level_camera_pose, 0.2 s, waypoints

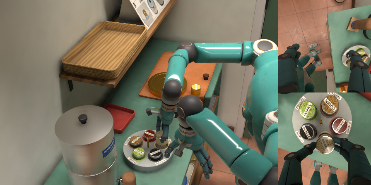R 39 993 1006, -18 98 -1, -6 0 100, 42, tips 0 -29 145, 12 29 146, -12 30 146. L 109 860 737, 0 100 0, -84 0 55, 126, tips 0 75 145, 12 -74 147, -12 -74 147. Camera 1087, -3 61 79, 100 6 0
R510748502482598499494500600042t500500500i500500500m500500500 L527715434500600500416500555126t500500500i500500500m500500500

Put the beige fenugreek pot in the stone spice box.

R510751502482598500494499600027t500515496i500488498m500488497 L527715434500600500417500555126
